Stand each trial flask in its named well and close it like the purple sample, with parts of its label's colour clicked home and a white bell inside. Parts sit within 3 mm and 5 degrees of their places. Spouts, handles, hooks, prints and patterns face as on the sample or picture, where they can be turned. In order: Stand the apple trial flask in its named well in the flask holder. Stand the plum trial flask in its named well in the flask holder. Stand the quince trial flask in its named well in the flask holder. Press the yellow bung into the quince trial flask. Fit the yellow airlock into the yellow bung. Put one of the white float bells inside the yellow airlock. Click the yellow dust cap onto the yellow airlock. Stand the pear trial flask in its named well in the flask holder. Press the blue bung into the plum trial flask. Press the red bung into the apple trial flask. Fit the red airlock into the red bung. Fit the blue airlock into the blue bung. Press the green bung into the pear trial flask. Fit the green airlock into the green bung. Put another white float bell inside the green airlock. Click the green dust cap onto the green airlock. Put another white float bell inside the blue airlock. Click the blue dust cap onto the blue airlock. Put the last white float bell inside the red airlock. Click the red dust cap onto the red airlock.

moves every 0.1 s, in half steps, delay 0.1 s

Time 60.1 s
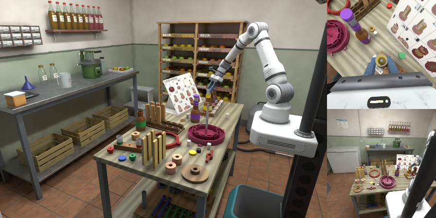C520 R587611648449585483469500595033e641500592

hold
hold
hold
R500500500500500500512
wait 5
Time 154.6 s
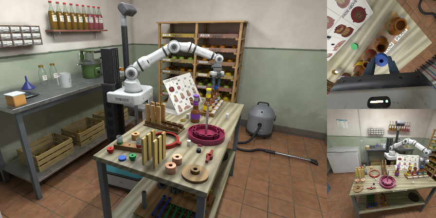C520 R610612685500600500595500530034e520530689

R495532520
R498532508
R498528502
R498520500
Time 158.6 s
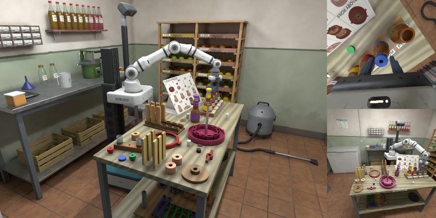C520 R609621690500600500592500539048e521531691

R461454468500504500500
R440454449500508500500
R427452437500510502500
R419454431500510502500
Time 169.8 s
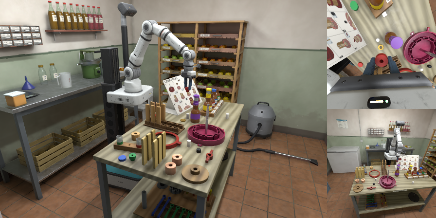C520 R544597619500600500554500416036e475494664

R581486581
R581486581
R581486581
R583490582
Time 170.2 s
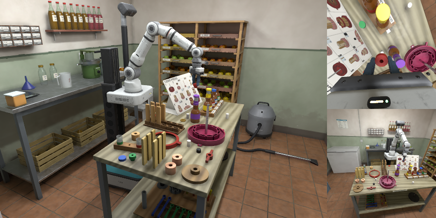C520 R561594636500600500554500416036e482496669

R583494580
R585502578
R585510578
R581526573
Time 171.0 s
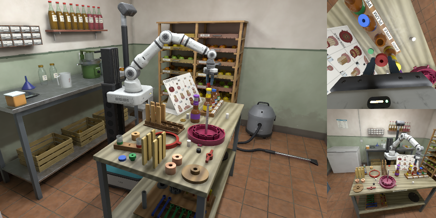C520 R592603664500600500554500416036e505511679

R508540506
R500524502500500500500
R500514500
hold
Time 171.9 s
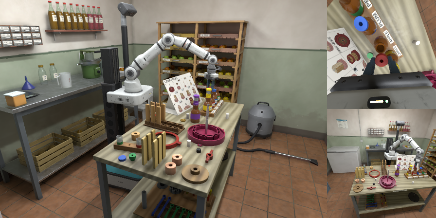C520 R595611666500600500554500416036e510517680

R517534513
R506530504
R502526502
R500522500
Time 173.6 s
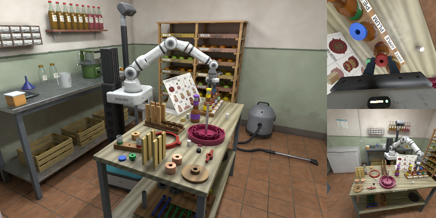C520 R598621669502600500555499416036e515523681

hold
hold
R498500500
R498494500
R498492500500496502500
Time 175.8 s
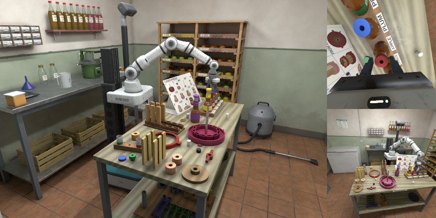C520 R598622669500600500566500425048e515523681

R498460500
R492432494
R485416483
R471412465500502500500
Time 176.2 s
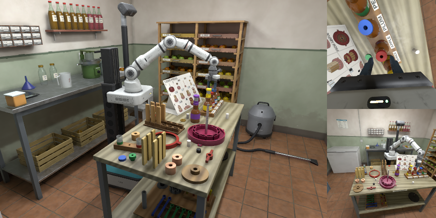C520 R597612668500600500566500425048e513520681

R456422446500504500500
R441442429500504500500
R433458421500504500500
R429474417500504500500
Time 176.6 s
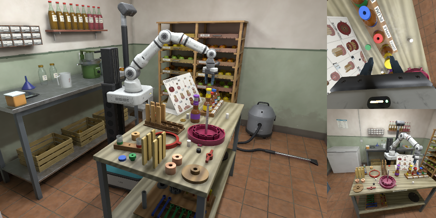C520 R588598657500600500565500424048e503510677

R428486415500504500500
R426496413500504502500
R426502413500504502500
R426506413500504500500
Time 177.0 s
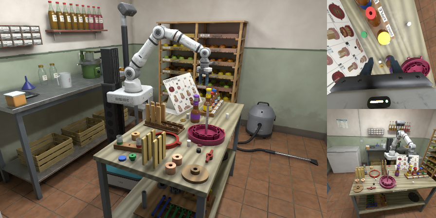C520 R573595639500600500563500422048e493503671

R426510413500504500500
R426512413500504500500
R428514413500504500500
R428516413498504502500
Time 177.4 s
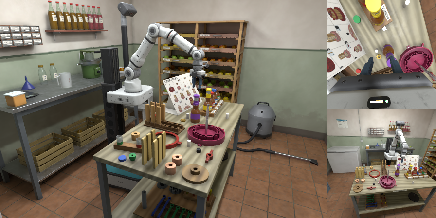C520 R558598621501600501560500420048e485500664

R428518413498504502500
R428520415
R428522415500504500500
R428522415500504500500
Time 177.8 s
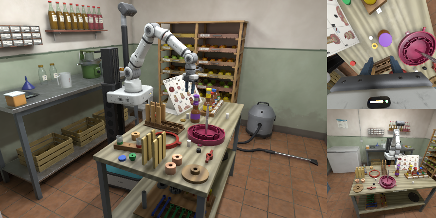C520 R543601604500600500558500419048e479499657

R428524413500504500500
R428524415498504500500
R428524415498504500500
R430524415500504502500
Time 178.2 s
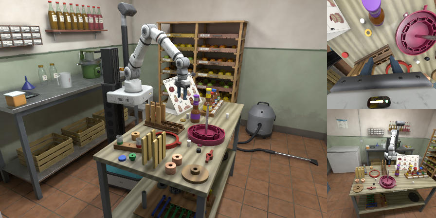C520 R528606586501600500556500417048e475501648

R430526415500504502500
R428526415500504500500
R428524415498504500500
R428524415498504500500
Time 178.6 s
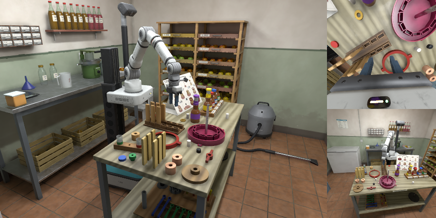C520 R513612569500600501554500416048e470505637

R430526415498504500500
R428526415500506500500
R428526415
R430526415500504500500
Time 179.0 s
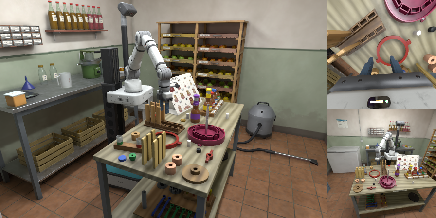C520 R498617551500600501551500414048e465512627

R430526415498504500500
R428524413498504502500
R428526415498504502500
R430528415500504500500
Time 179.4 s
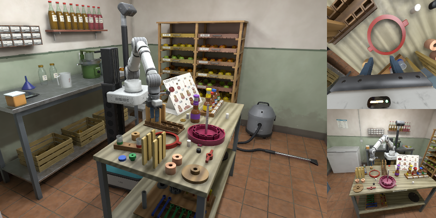C520 R483622534500600500548500412048e459522615

R429530417
R435530423498502500500
R445528434
R462524452
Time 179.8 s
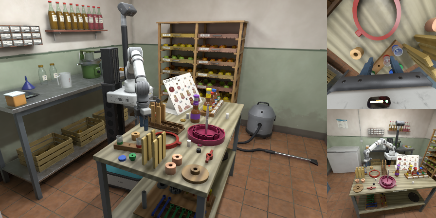C520 R469628518500600500547500412048e453536604

R475520471
R489512486500500500500
R494508494
hold
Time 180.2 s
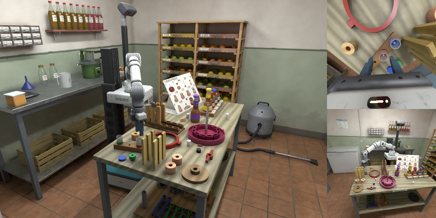C520 R464632512500600500547500412048e450545600

hold
hold
R498516494
R497534488
R497552488
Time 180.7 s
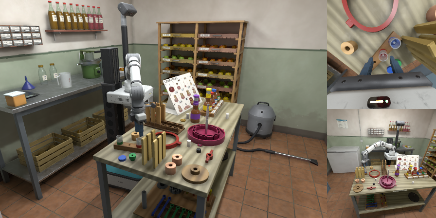C520 R464633511500600500547500412048e450547599

R498550492
R498540498
R498526498
R500512500
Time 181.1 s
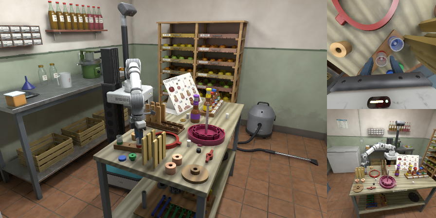C520 R464643510500600500547500411048e450554597

hold
hold
R500500500500500500478
hold
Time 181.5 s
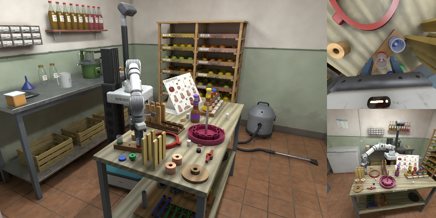C520 R464644510500600500547500411048e450555596

hold
hold
hold
hold
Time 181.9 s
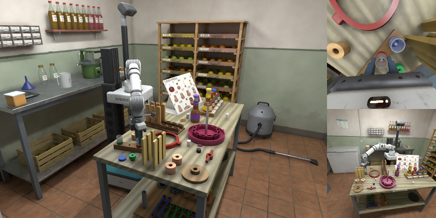C520 R464644510500600500547500411033e450555596

R500498500500500500492
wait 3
R500482500
R500464500
R504452504
R511456514
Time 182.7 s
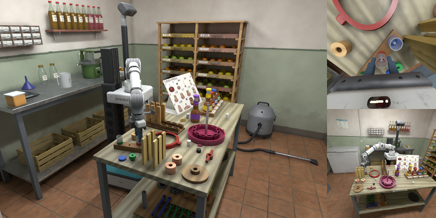C520 R464640510500600500547500411033e450553597

R529462535
R546466558
R561466577
R566468585
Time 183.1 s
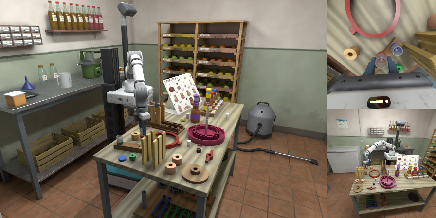C520 R471632518500600500547500411033e452542602

R568470589
R568470589
R568470589
R568470589
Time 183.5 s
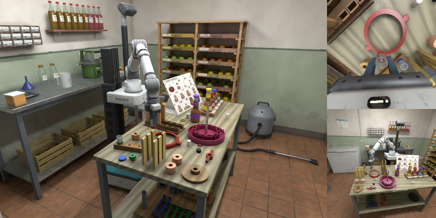C520 R485626536500600500547500411033e459525613

R566472591
R566472591
R564472591
R564472593
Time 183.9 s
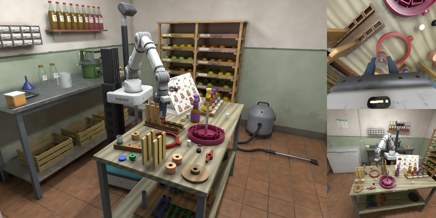C520 R499621554500600500547500411033e465514624

R562470593
R562470593
R560470595
R558470597
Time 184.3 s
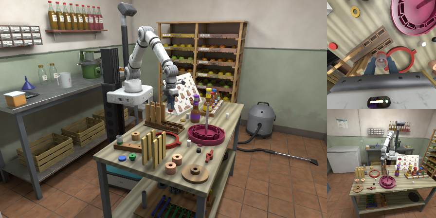C520 R512615573500600500547500412033e469505637

R556468596
R554468596
R554470596
R554470596
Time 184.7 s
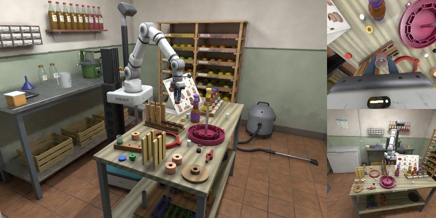C520 R523608593500600500547500412033e471499649

R554470596
R554470598
R556470598
R558470597
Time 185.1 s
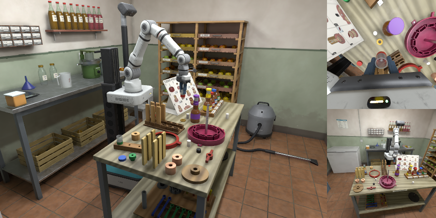C520 R535602613500600500547499411033e473494660

R560474595
R562476593
R568480591
R572482587
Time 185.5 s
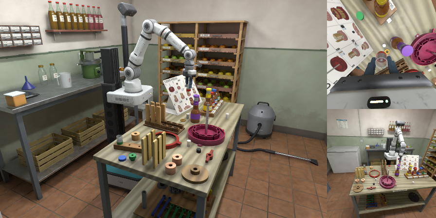C520 R547597632500600500547500412033e475493669

R579488581
R585490578
R591496572
R593500568
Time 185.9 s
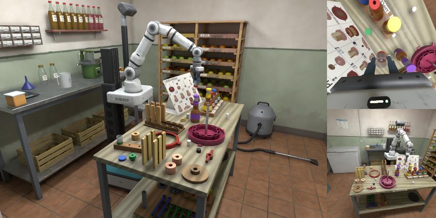C520 R564594649500600500546500411033e483495675

R595504562
R598508558500500500500
R592514550
R580516541
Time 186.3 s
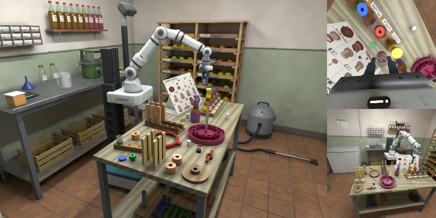C520 R584596661500600500546500411033e496504679

R559516529
R537514518
R518510509
R508506502
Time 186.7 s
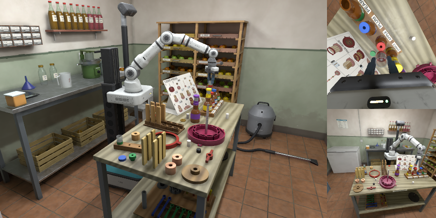C520 R595599667500600500547500412033e507513681

hold
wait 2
R498500500
hold
hold
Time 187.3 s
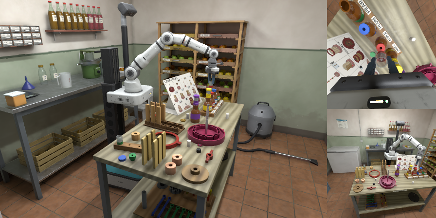C520 R595600667500600500547500411033e507514681

R510512506
R515526513
R514534511
R506530504
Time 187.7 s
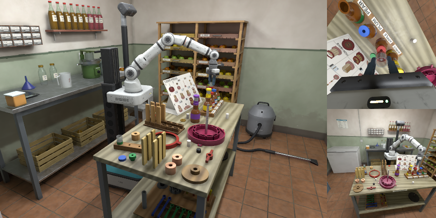C520 R597603668500600500546500411033e509516681

R500530500
R500532502
R500534500
R500522500
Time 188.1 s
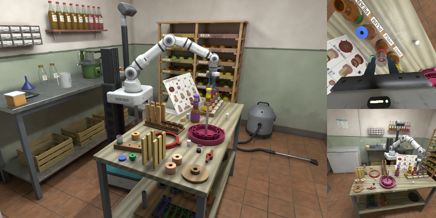C520 R598610669500600500546500411033e511518681

R498510500
hold
hold
R498514500
R498522500
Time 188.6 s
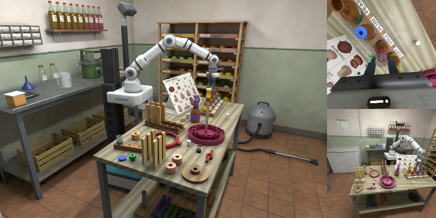C520 R598611669500600500547500411033e512519681

R500530500
R500536500
R500538500
R498534500
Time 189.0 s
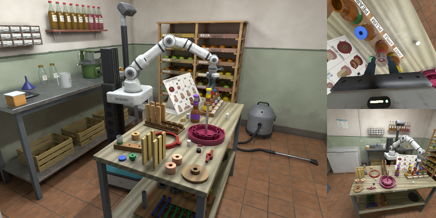C520 R598611669501600500547499411033e512519681

R498522500
R498508500
R498502500
R498498500
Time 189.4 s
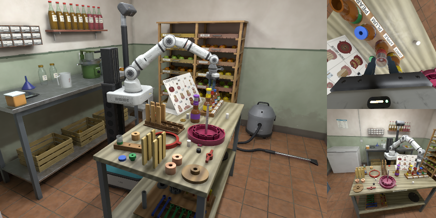C520 R598611669500600500547499411033e512519681

R498502500
R498506500
hold
hold
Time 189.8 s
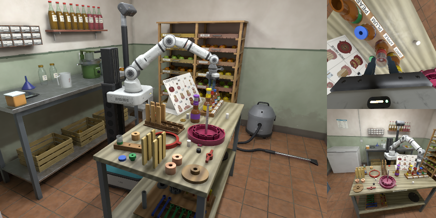C520 R598611669500600500547499411033e512519681

R500504500
R500502500500500502513
hold
hold
hold
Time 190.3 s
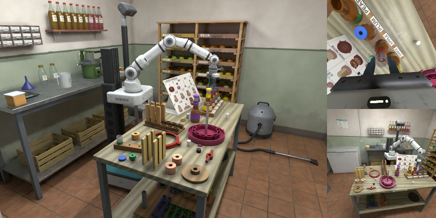C520 R598611669500600500547500411040e512519681

R500498500
hold
hold
hold
R500480500
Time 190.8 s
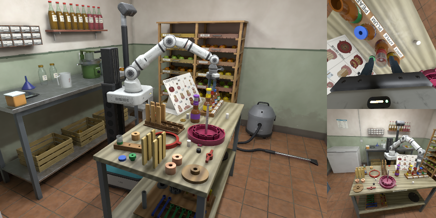C520 R598611669499600500547500411046e512519681

R498462500
R492450492500502498500
R483454479
R466458453502506500500
